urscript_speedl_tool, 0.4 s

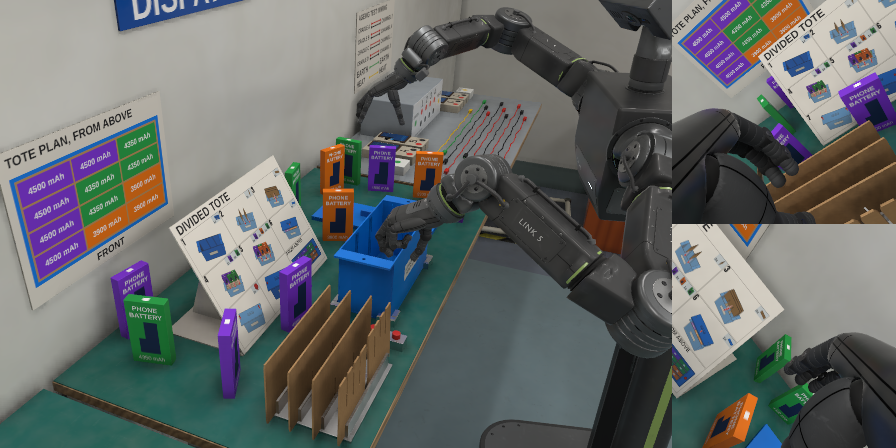R 115 475 1431, 0 100 0, -99 0 15, 81, tips 13 -10 103, 18 89 104, 3 90 105, -11 90 102, -24 88 86. L 120 528 902, -8 99 10, 95 11 -28, 28, tips 13 -19 105, 20 -60 105, 5 -59 105, -9 -34 56, -18 -33 50. Base. Camera 839, 1 47 88, 100 -2 0

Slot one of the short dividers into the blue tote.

speedl(in_tool([-0.001, 0.000, 0.000, 0.00, 0.00, 0.00]), a=5) # right
rq_move(0) # right
set_thumb([0.000, 0.000, 0.000]) # right
set_index([0.000, 0.000, 0.000]) # right
set_middle([0.000, 0.000, 0.000]) # right
set_ring([0.000, 0.000, 0.000]) # right
set_little([0.000, 0.000, 0.000]) # right
speedl(in_tool([0.072, -0.053, 0.006, 0.05, -0.09, 0.21]), a=5) # left
rq_move(166) # left
set_thumb([0.000, 0.000, 0.000]) # left
set_index([0.000, 0.000, 0.000]) # left
set_middle([0.000, 0.000, 0.000]) # left
set_ring([0.000, 0.000, 0.000]) # left
set_little([0.000, 0.000, 0.000]) # left
set_base([0.000, 0.000, 0.000])
